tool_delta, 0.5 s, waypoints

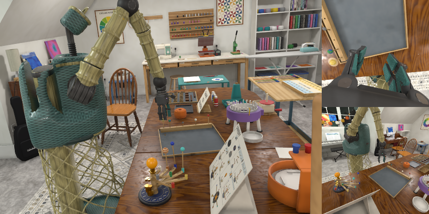R -17 599 1591, 7 100 -4, -43 -1 -90, 58. Base. Camera 1560, -2 32 95, 100 8 0

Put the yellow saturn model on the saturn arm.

R404350521504503471500 B500500500
